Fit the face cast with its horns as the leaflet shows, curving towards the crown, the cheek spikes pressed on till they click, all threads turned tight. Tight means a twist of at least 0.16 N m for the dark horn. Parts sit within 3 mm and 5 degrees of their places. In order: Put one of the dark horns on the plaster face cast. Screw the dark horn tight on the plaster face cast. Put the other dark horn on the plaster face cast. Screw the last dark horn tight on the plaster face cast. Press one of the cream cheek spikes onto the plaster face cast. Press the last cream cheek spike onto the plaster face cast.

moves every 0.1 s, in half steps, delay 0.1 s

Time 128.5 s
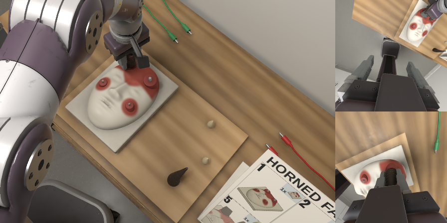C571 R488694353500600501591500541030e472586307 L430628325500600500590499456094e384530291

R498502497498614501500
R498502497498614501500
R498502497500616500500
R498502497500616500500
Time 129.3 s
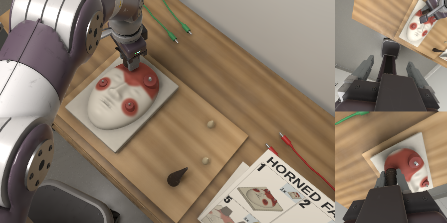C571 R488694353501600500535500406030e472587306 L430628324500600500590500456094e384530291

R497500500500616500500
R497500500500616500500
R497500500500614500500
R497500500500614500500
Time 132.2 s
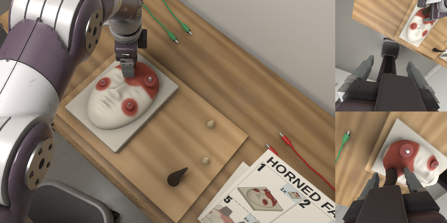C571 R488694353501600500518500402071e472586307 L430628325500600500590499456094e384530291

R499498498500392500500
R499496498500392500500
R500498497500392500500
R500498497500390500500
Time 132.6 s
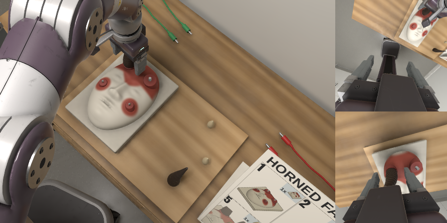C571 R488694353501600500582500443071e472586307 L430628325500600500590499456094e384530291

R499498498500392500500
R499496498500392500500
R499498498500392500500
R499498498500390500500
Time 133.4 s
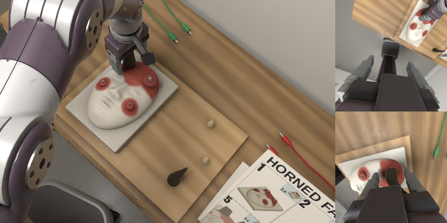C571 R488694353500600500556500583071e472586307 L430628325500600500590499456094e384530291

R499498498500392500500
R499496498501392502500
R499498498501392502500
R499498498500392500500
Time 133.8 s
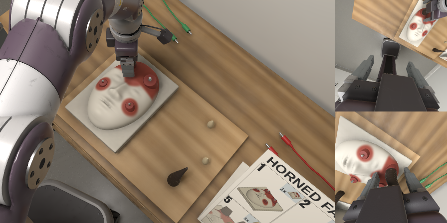C571 R488694353500600500482500598071e472586307 L430628325500600500590499456094e384530291

R499498498502392499500
R499496498503392500500
R500496497500398500500
R500498497500436500500
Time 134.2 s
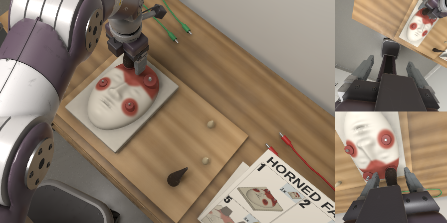C571 R488694353500600500418500558071e472586307 L430628325500600500590499456094e384530291

R499500498500474500500
hold
hold
R499498498500502500460
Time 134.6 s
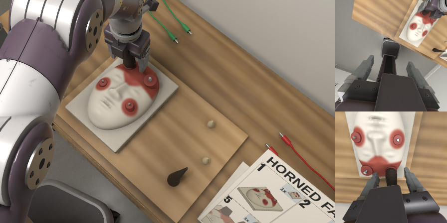C571 R488694353500600500412500548071e472586307 L430628325500600500590499456094e384530291

R498498497500502500460
R499498498500500500460
R499498498500500500469
hold
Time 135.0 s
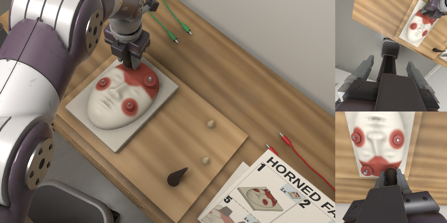C571 R488694353500600500413500548031e472586307 L430628325500600500590499456094e384530291

hold
R499498498500508500500
R499498498500546500500
R499498498500588500500
R499498498500610500500
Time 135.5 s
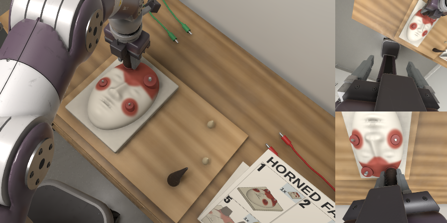C571 R488694353500600500425500566031e472586307 L430628325500600500590499456094e384530291

R499498498500614500500
R499498498500614500500
R499498498500614500500
R499498498499614498500
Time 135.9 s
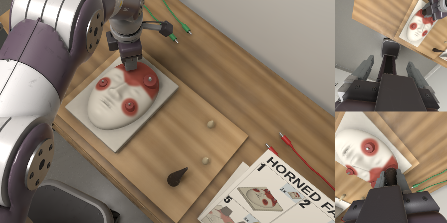C571 R488694353500600500497500600031e472586306 L430628325500600500590499456094e384530291

R497498500499614498500
R497498500500614500500
R497498500498616501500
R497498500498614501500
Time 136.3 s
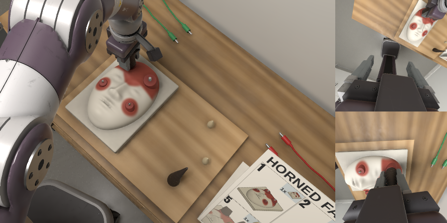C571 R488694352500600500571500570031e472586307 L430628324500600500590499456094e384530291

R497498500500616500500
R498498501500616500500
R498498501500614500500
R500498500500614500500
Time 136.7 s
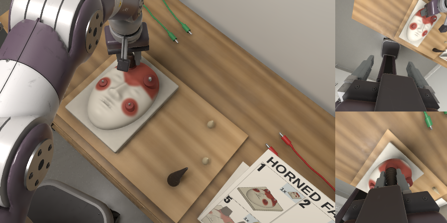C571 R488694352500600500600500494031e472586307 L430628325500600500590499456094e384530291

R500498500500614500500
R500498500500614500500
R500498500500614500500
R500498500502614499500
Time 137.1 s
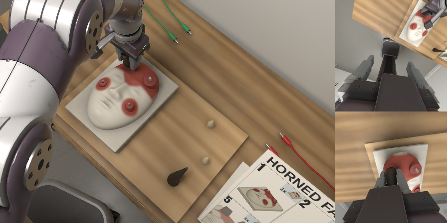C571 R488694353500600500563500423031e472586306 L430628325500600500590499456094e384530291

R500498500502616499500
R500498500499616498500
R500498500500614500500
R500498500500614500500
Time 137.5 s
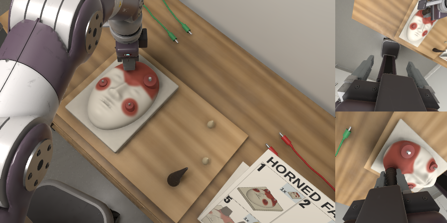C571 R488694353500600500486500401031e472586306 L430628325500600500590499456094e384530291

R499498498500614500500
R499498498499614498500
R499498498499614498500
R499498498500616500500
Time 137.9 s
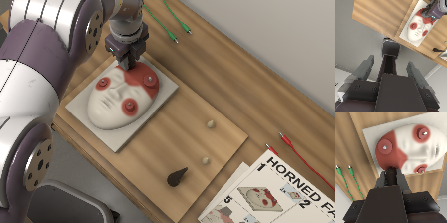C571 R488694353500600500418500443031e472587306 L430628325500600500590499456094e384530291

R499498498500610500500
R499498498500582500500
R499498498500550500540
R499498498500522500540
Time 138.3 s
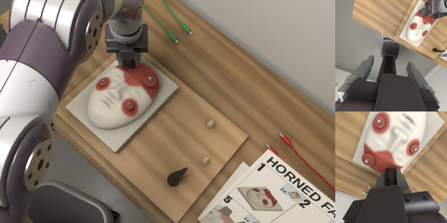C571 R488694353500600500400500507033e472586306 L430628325500600500590499456094e384530291

R499498498500496500524
R499498498500452500500
R499498498500414500500
R499498498500396500500
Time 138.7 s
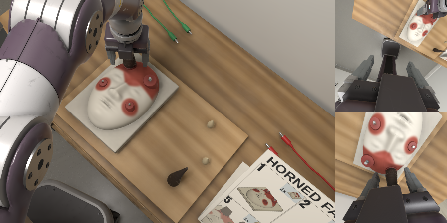C571 R488694353500600500400500491071e472587306 L430628325500600500590499456094e384530291

R499498498500392500500
R499498498500390500500
R499498498501392502500
R499498498501392502500
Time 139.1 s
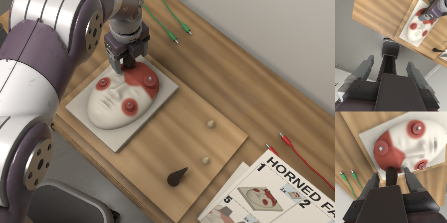C571 R488694353500600500436500423071e472587306 L430628325500600500590499456094e384530291

R499498498500392500500
R499496498502392499500
R499496498501392502500e504494505 Le501502502
R499498498500392500500
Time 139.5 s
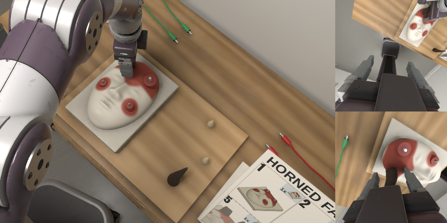C571 R488694353500600501509501400071e472586307 L430628325500600500590499456094e384530291

R500500497500392500500
R499498498500390500500
R499496498500392500500
R499496498500392500500
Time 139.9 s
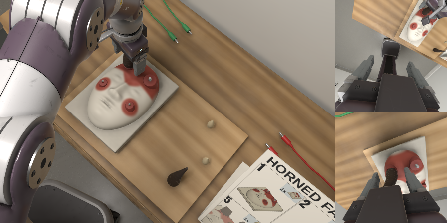C571 R488694353500600500577500436071e472586307 L430628325500600500590499456094e384530291

R499498498500392500500
R499498498501392502500
R499498498501398502500
R500498497502434499500
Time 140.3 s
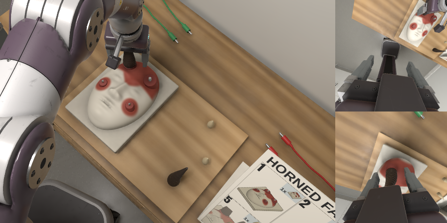C571 R488694353499600500600501508071e472586307 L430628325500600500590499456094e384530291

hold
R499498498500496500500
hold
R499498498
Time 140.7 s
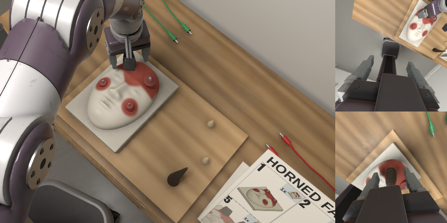C571 R488694353499600500596500528071e472586307 L430628325500600500590499456094e384530291

R499498498500502500460
R499498498500500500460
R499498498500500500460
R499498498500500500467
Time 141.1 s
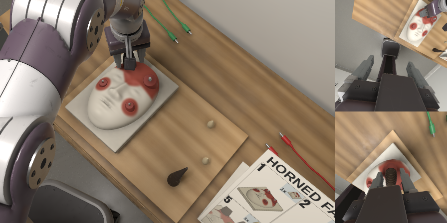C571 R488694353499600500596501528032e472586307 L430628325500600500590499456094e384530291

hold
hold
R500498497502508499500
R500498497500542500500
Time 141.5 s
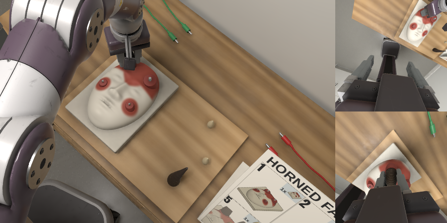C571 R488694353499600500597500526031e472586307 L430628325500600500590499456094e384530291

R500498497499580498500
R500498497499602498500
R499498498500606500500
R499498498500606500500
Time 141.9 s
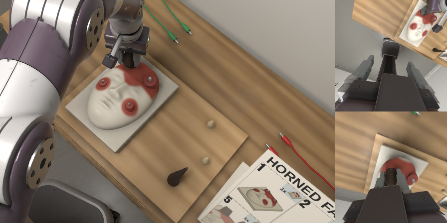C571 R488694353500600500592500462031e472586307 L430628325500600500590499456094e384530291

R499498498499606498500
R499498498499606498500
R499498498499606498500
R497498500500606500500
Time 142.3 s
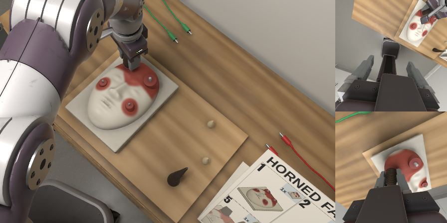C571 R489694353500600500540500408031e472586307 L430628324500600500590499456094e384530291

R497498500500606500500
R497498500500606500500
R497498500500606500500
R498498501500606500500
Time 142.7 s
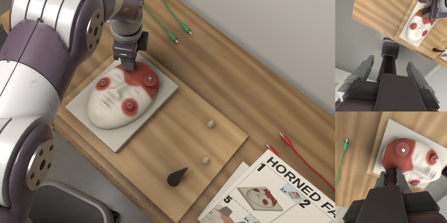C571 R489694352500600500465501406031e472586307 L430628324500600500590500456094e384530291

R497498502500608500500
R497498502500606500500
R497498502500606500500
R498498504500606500500
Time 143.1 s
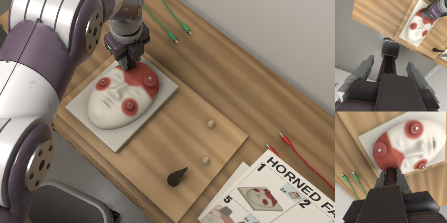C571 R488694352501600500410500457031e472586307 L430628324500600500590500456094e384530291

R498498504500602500500
R500498503502578499500
R500498503502548499540
hold
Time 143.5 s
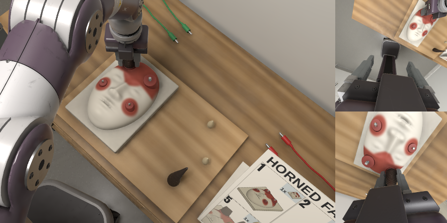C571 R488694352500600499401500512035e472586307 L430628324500600500590499456094e384530291

R500498503500496500500
R499498498500454500500
R499498498503414500500
R499498498503394500500
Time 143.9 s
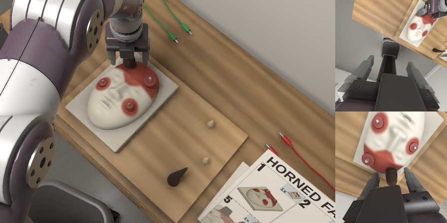C571 R488694353500600500401500483071e472586307 L430628325500600500590499456094e384530291

R498498497500392500500
R498498497500392500500
R499498498500390500500
R500500497500392500500
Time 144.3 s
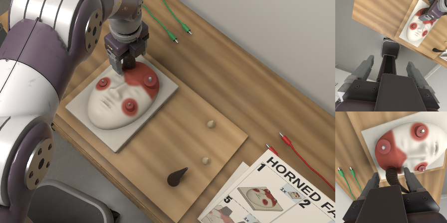C571 R488694353501600500442500418071e472586307 L430628325500600500590499456094e384530291

R499500498500392500500
R499498498501392502500
R499498498501392502500
R499498498500392500500
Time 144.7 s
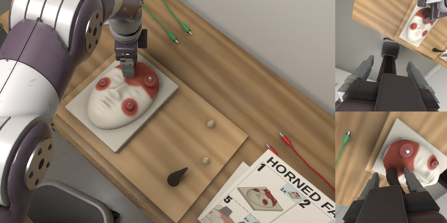C571 R488694353500600501517501401071e472586307 L430628325500600500590499456094e384530291

R499498498500392500500
R499498498500392500500
R499498498500390500500
R499498498500390500500
